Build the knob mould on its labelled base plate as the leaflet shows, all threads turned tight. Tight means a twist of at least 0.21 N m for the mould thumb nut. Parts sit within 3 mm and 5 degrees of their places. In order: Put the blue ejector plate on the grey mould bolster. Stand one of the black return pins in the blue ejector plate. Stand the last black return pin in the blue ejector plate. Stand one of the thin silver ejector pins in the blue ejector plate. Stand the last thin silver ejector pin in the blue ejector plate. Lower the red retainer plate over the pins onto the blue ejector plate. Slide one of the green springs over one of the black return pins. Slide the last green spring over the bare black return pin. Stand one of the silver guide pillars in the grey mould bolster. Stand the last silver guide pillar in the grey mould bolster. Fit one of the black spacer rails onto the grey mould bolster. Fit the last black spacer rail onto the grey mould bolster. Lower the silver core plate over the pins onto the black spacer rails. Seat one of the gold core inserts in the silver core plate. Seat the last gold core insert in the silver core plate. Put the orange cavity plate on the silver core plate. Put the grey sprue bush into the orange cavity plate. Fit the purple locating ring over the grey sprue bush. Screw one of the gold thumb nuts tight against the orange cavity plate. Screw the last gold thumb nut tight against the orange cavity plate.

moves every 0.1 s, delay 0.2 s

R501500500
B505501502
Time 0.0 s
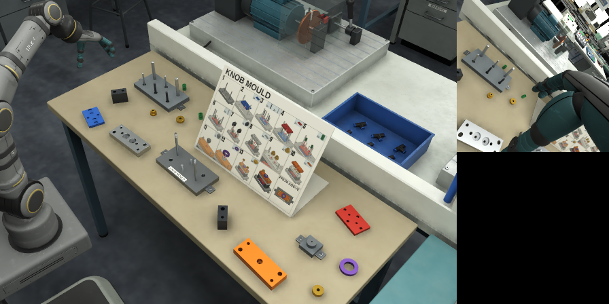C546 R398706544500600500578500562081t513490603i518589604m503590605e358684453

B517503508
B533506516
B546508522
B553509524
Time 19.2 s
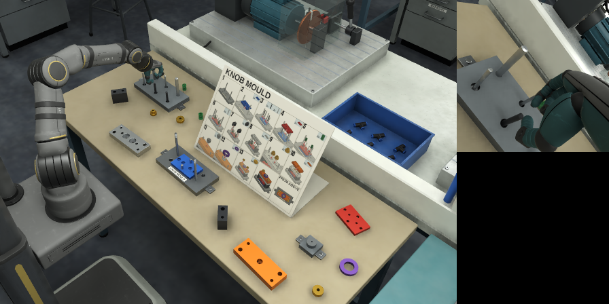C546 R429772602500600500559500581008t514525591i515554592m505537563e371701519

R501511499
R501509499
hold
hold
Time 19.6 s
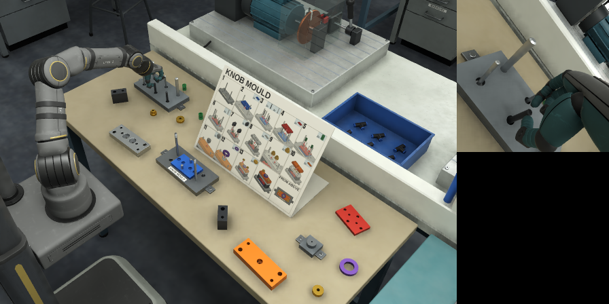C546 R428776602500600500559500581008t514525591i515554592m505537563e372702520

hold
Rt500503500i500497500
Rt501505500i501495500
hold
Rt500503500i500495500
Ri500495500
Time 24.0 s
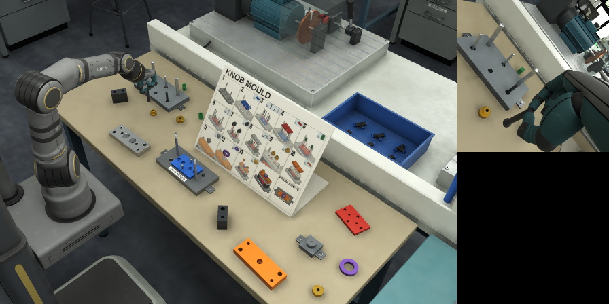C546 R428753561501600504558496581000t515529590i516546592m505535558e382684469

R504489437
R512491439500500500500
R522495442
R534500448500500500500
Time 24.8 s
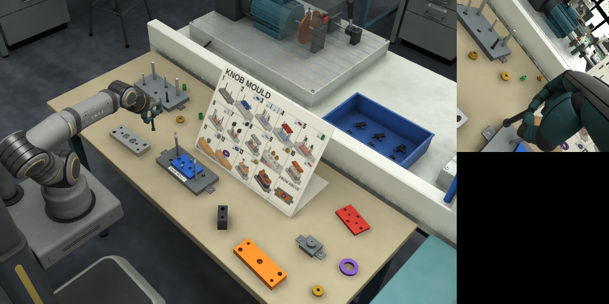C546 R440749523502600506558494581000t515529590i516546592m505535558e379696436

R537534481
R522537486
R510533492501501499500
R503523496
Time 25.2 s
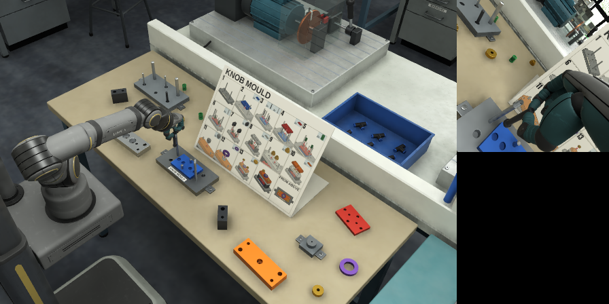C546 R456761515502600506558494581000t515529590i516546592m505535558e389698435

R501513499
R501505500
hold
hold
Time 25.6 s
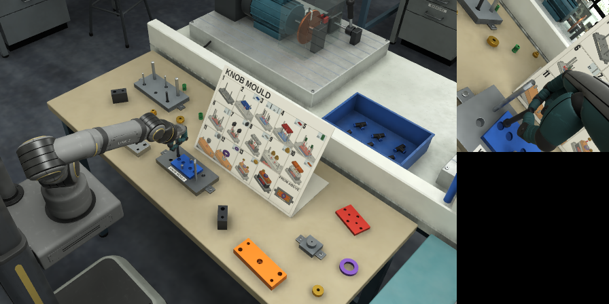C546 R457767514503600507558493581000t515529590i516546592m505535558e390698435

hold
hold
R501500501
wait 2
R500500501
hold
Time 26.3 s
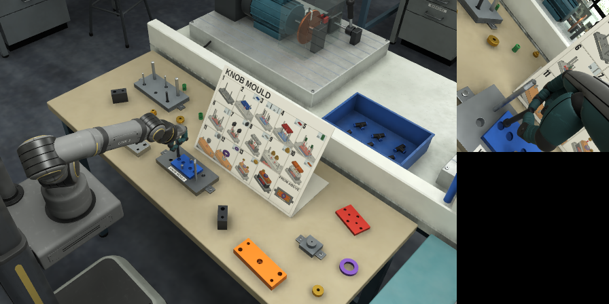C546 R457767514503600507558493581000t515529590i516546592m505535558e390698435

hold
hold
R501503500
R501506500
R501507500
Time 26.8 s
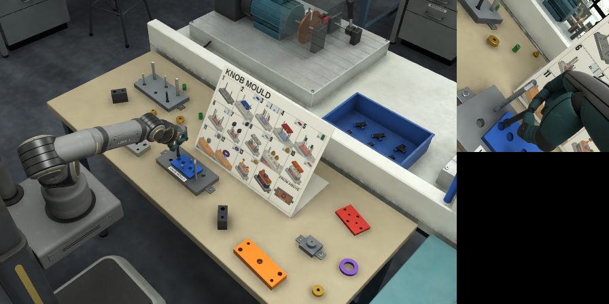C546 R457767514503600507558493581000t515529590i516546592m505535558e390698435

R501506501
R501505501
R501505500
R501504500
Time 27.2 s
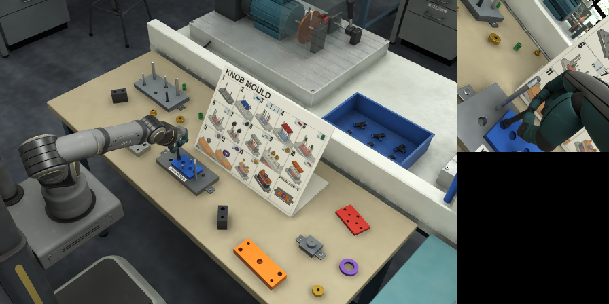C546 R457770514503600507558493581000t515529590i516546592m505535558e391698436

R500504500
hold
hold
hold
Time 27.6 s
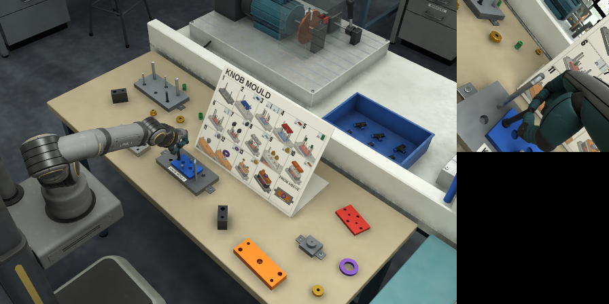C546 R457771514503600507558493581000t515529590i516546592m505535558e392698436

hold
R500501501
R500502501500500499500
hold
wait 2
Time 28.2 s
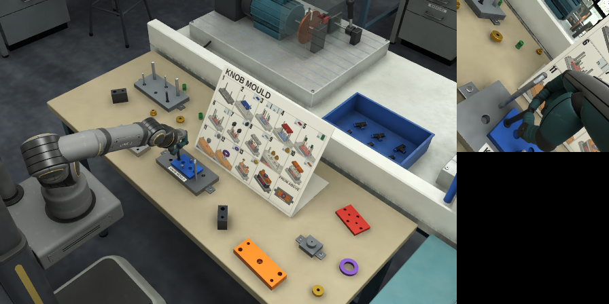C546 R457772514503600507558492581000t515529590i516546592m505535558e392698437

Rt500501500i500499500m500499500
Rt500500501i500499500m500499500
Rt500499500i500501500m500501500
Rt500498500i500502500m500501500
R501500500t500497499i500503499
Rt500497500i499503500
Rt500496500i499506500m500500502
Rt500498500
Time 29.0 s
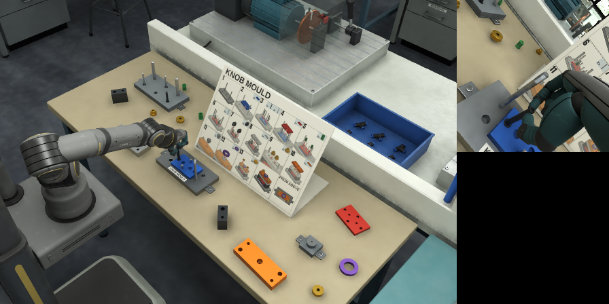C546 R457772514504600507558492581002t515527590i515548592m505536558e391697437

Rm500501503
Rm500500502
R500495501t500500501m500500502
R500486500m500500501
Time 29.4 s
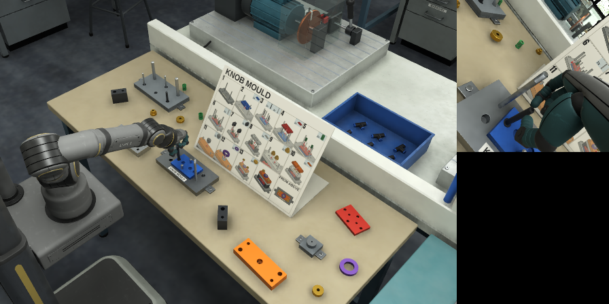C546 R457772514504600507558492581008t515524590i515554592m505536561e391697437

R500474503m500501501
R499464507499499501500
R497460519
R494462533498498501500
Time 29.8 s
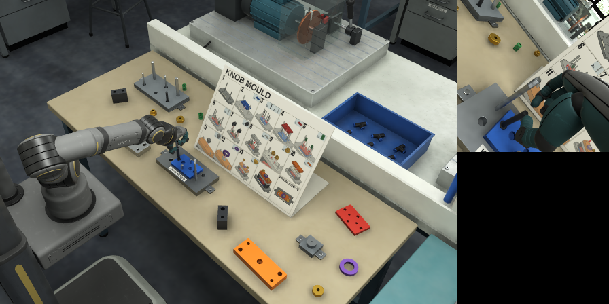C546 R457766514504600507558492581008t515524591i515554592m505536562e389697436

R491469547498497501500
R489478555499496501500e514484534
R488487558499496500500e514485538
R488494559499496500500
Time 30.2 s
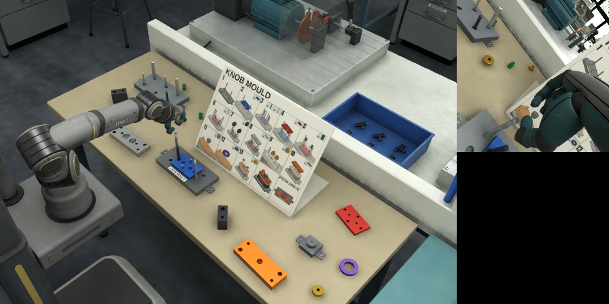C546 R454753527502600505556495583009t515524591i515554592m505537562e391692445

R488499560499496500500
R488503560500496501500
R488506559500496500500e508494549
R489508557500496500500e516501543
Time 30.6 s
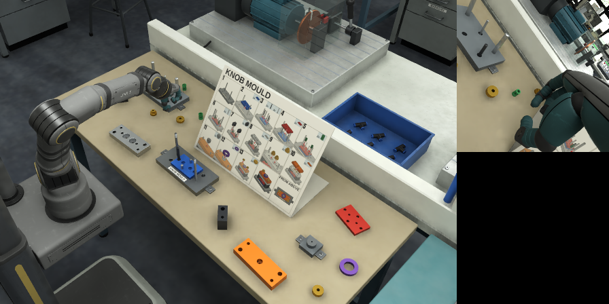C546 R450751548501600503552497585009t515524591i515554592m505537562e395687462

R489511556500496500500e524507538
R490516556499497500500e529512538
R490522555499497500500e530516540
R490529552499497500500e530521540
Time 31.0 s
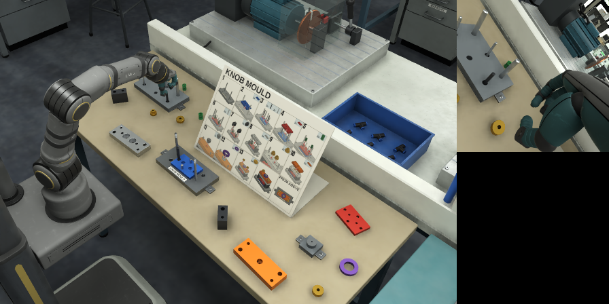C546 R445754569501600502547498588009t515524591i515554592m505537562e403689477

R491533544499497500500e528523535
R494534531499498500500e524522526
R497529518e518518516
R499521507e512512507
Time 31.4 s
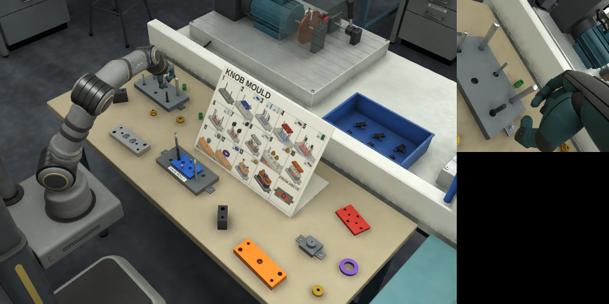C546 R441763587500600500544500590009t515524591i515554592m505537562e413697490

R500511501
R501505499
hold
hold
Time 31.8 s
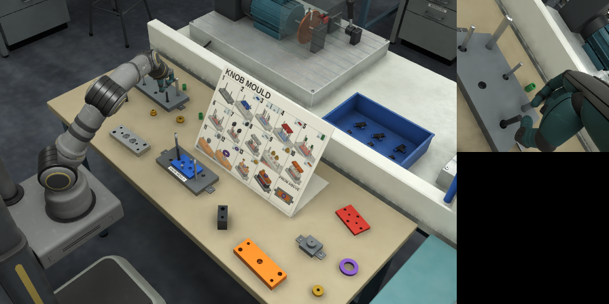C546 R441770590500600500544500590009t515524591i515554592m505537562e416700492

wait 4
R500499499
hold
hold
hold
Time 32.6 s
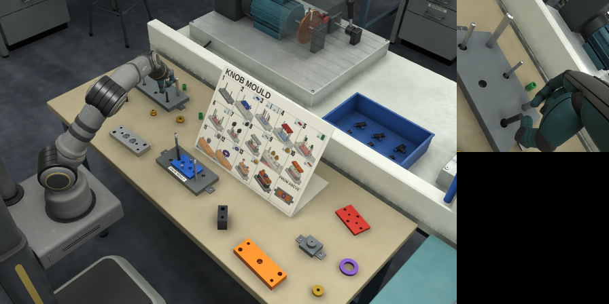C546 R441771590500600500544500590009t515524591i515554592m505537562e416700492

R501504499
R501508499500499501500
R500512499e508506500
R500513500e509507500
R500511500e507506501
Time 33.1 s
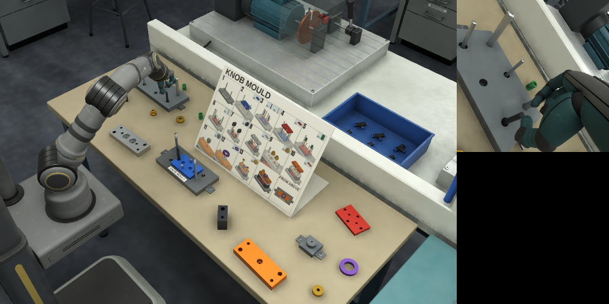C546 R441772590500600500543500590009t515524591i515554592m505537562e416700492

R501508500e505505501
Re503503500
R500502499
hold
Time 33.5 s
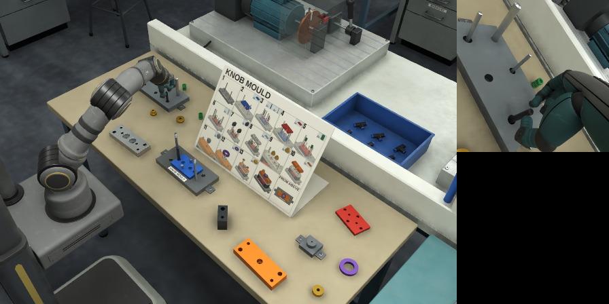C546 R441776590499600500543500590009t515524591i515554592m505537562e419702492

R500500500
hold
Rt500503500i501497500
Rt500505500i501495500
Ri501495500
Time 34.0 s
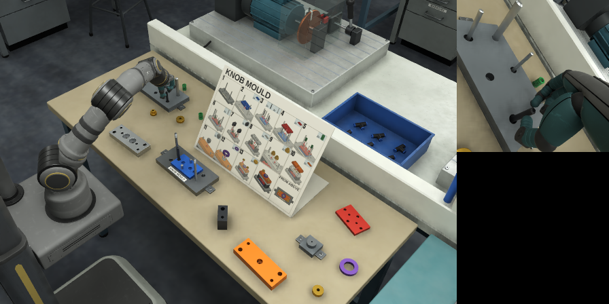C546 R441777590499600500543500590009t515524591i515554592m505537562e420703492

Ri500494500
Ri500495500
Rt500501500i501495500
Rt500499499i500499499
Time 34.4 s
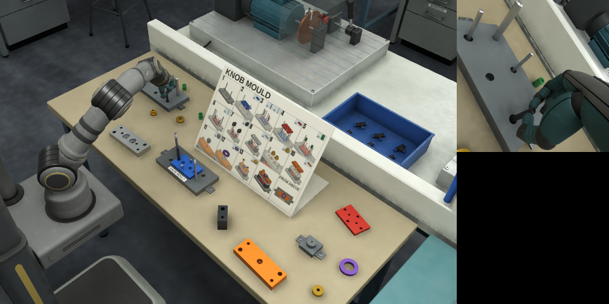C546 R441777590499600500543500590001t515529591i515548592m505537562e420703492

Rt500500498i500498498m500500498
Rt500501498i500499498m500500497
Rt500504499i500497499
Rm500500497
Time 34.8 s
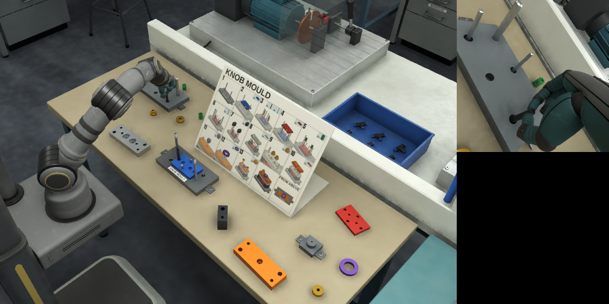C546 R441777590499600500543500590001t515528591i516547592m505537562e420703492

hold
hold
Rt501502499m500500499
Rm500499500
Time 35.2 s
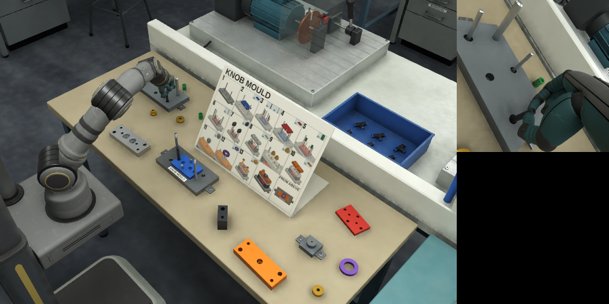C546 R441777590499600500543500590000t514529590i515546592m505537558e420703492

hold
Rm500499500
Rm500499500
hold
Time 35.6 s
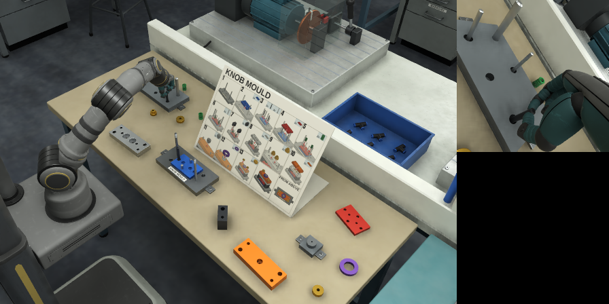C546 R441777590499600500543500590000t515529590i516546592m505536558e420703492

Rm500499500
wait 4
R501489499
R501478497
R505468486
R510465472501501500500
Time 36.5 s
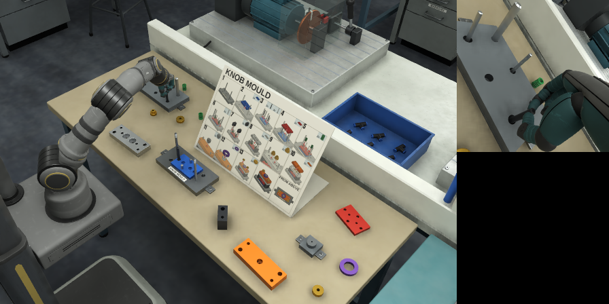C546 R441773590499600500543500590000t515529590i516546592m506535558e419702491

R515467456
R518473446501500499500
R519480441
R520485439501500500500
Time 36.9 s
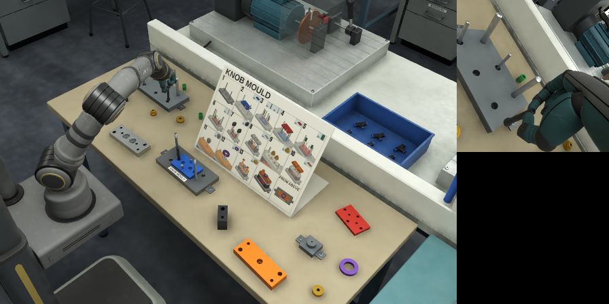C546 R445762576500600501544499590000t515529590i515546592m506535558e416696477

R521488438501500500500e493505443
R521490436
R522493436501500500500
R521495436
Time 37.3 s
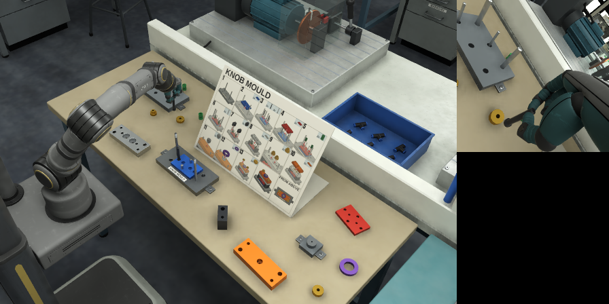C546 R452757554501600503543497590000t515529590i515546592m506535558e412697457

R522498437501500500500
R521500436
R521503436501500500500e489530455
R521506437
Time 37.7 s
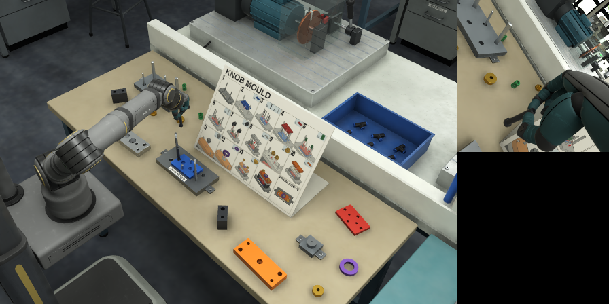C546 R459756534502600505544495590000t515529590i515546592m506535558e409702443

R521511438501500500500
R520517442
R515523454501500500500
R511526469
